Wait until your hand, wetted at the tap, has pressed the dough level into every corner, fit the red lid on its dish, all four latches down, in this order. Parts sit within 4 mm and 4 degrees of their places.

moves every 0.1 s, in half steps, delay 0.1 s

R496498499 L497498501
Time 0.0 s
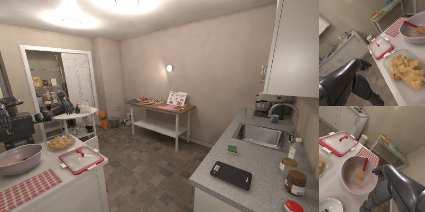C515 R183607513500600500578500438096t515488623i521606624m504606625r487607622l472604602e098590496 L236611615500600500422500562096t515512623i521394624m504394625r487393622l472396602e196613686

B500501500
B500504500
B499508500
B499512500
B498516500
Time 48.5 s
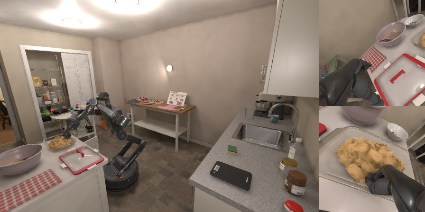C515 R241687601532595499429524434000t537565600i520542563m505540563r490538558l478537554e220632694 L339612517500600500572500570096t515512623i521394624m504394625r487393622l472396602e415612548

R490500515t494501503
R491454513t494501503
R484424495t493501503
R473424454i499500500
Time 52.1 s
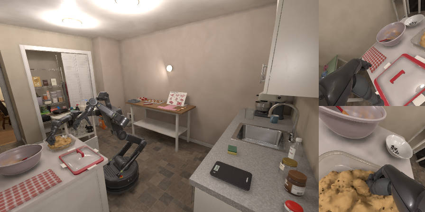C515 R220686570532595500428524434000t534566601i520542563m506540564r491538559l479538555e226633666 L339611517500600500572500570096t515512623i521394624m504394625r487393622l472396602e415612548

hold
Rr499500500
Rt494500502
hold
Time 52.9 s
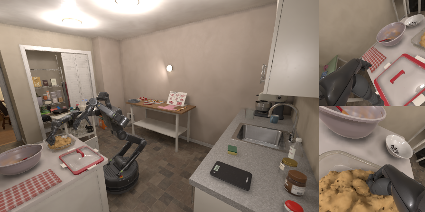C515 R219686570532595500428524434000t534566602i520542564m505541564r490538559l478537554e226633666 L339611517500600500572500570096t515512623i521394624m504394625r487393622l472396602e415612548

Rt495499502
Rl500501500
hold
Rm500500501
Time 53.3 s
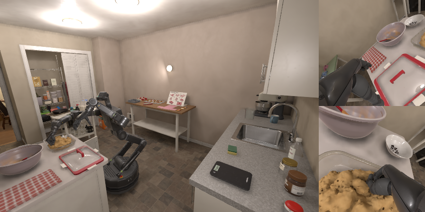C515 R219686570532595500428524434000t534566602i520542564m506540564r490538558l478537554e226633666 L339611517500600500572500570096t515512623i521394624m504394625r487393622l472396602e415612548

hold
hold
Rr500500501
hold
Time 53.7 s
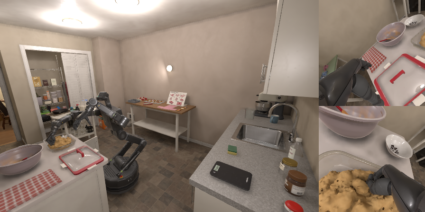C515 R219686570532595500428524435000t534566602i520542564m506540564r490538558l478538554e226633666 L339611517500600500572500570096t515512623i521394624m504394625r487393622l472396602e415612548

Rt496499502m499500501
Rl501499500
hold
hold
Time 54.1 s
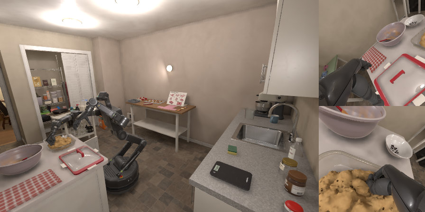C515 R219686570532595500428524435000t534566602i520542564m505540564r490538559l478538554e226633666 L339611517500600500572500570096t515512623i521394624m504394625r487393622l472396602e415612548

hold
hold
Rm501500501
hold
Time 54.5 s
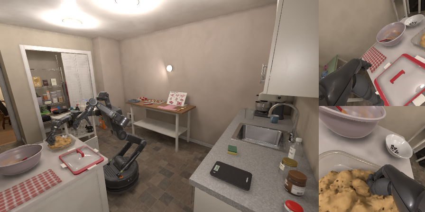C515 R219686570532595500428524435000t534566602i520542564m505540564r490538559l479537554e226633666 L339611517500600500572500570096t515512623i521394624m504394625r487393622l472396602e415612548

Rt496499502l500500501
hold
Rl499501500
hold
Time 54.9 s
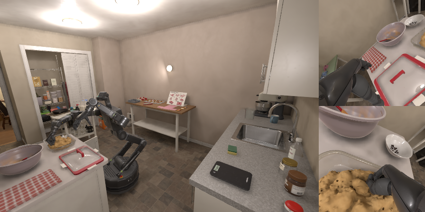C515 R219686570532595500428524435000t534566602i520542564m506540564r490538559l479537555e226633666 L339611517500600500572500570096t515512623i521394624m504394625r487393622l472396602e415612548

hold
Rt497499502r499500500
hold
Rr500500499
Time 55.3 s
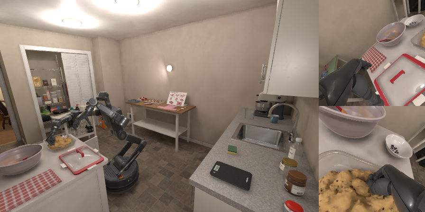C515 R219686570532595500428524435000t534566602i520542564m506540564r490538559l478538554e226633666 L339611517500600500572500570096t515512623i521394624m504394625r487393622l472396602e415612548

R498520513
R498484513m499500500l501500501
R498440513504502498500t496498502
R500422526501516498500l501499500
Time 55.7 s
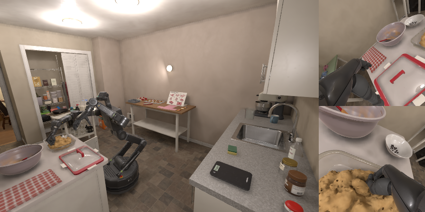C515 R219686571532595501428525435000t534566602i520542564m505540565r490538558l478538554e226632666 L339612517500600500572500570096t515512623i521394624m504394625r487393622l472396602e415612548

R506428542498530499500t500500499
R506462549500540500500t502502498m501500500
R506480542500542500500r500500501
R501494534501544498500
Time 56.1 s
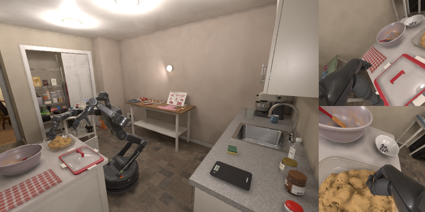C515 R219673577532595496419525448000t533564603i520542563m505540564r490537558l478537555e224625672 L339611517500600500572500570096t515512623i521394624m504394625r487393622l472396602e415612548

R502498533501544498500t501501499
R502500533501544498500
R502500533502542501500
R502502533502542501500
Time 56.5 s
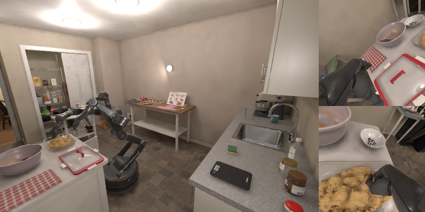C515 R220672582530594486407526473000t534564603i520542563m506540564r490537559l479537555e223623676 L339611517500600500572500570096t515512623i521394624m504394625r487393622l472396602e415612548

R502506530500542500500
R503526528500538500500
R501548524501532498500e498512503
R498572521501520498500
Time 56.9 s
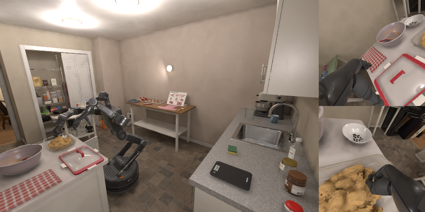C515 R220674588525594479403526500000t535564602i520542563m506540564r490537559l479537555e223623677 L339611517500600500572500570096t515512623i521394624m504394625r487393622l472396602e415612548

R495580516
R492566516
R487554520r500501500
R483546522t498500502
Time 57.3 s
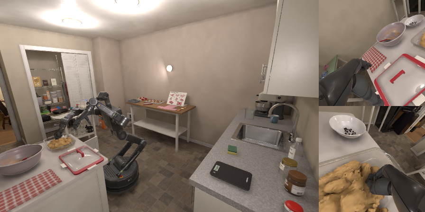C515 R219684590522594476403524508000t536565600i520542563m506540564r490537558l479537554e222627678 L340611517500600500572500570096t515512623i521394624m504394625r487393622l472396602e415612548

R483542522503500495500t497500502r500501501
R485540523t496501503
R485538523t495502502
Rt494502502m499501501r500501502
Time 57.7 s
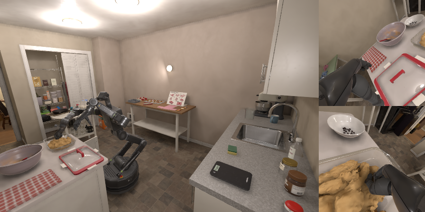C515 R218685592521595476403523507000t538564601i520542564m506539563r490537557l479537554e222627680 L340612517500600500572500570096t515512623i521394624m504394625r487393622l472396602e415612548

R489532517t493503502m499502502
R490494515r499501503
R495450511t492503501m500502502
R520436487m501501502
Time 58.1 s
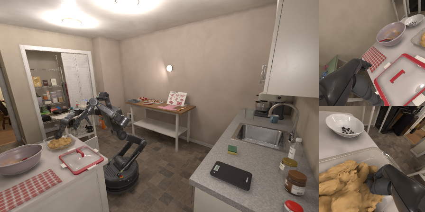C515 R217685593521595477403523507000t537565603i520542564m505540563r490538558l479537554e222627681 L339611517500600500572500570096t515512623i521394624m504394625r487393622l472396602e415612548

R560440453t497502499m501500500
R588468431t501500498r500500499
R593488425t502500498m500499499
R581510431t502500498
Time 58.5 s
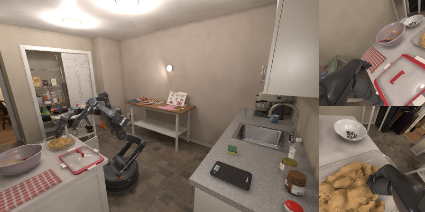C515 R225675586523595477404526508000t532565604i520542563m506541565r490538560l478537555e224622673 L338611517500600500572500570096t515512623i521394624m504394625r487393622l472396602e415612548

R569530443t501501499
R537554469
R509568494t500501499
R494564508
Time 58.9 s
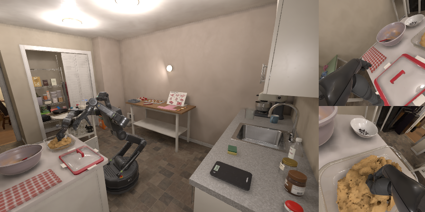C515 R238679575523595477404525509000t534565603i520542563m505540564r490538559l478537554e230624660 L339611517500600500572500570096t515512623i521394624m504394625r487393622l472396602e415612548

R488558514
R484552513r501500500
R481548514i501500500
R480544516t497501501m500501502
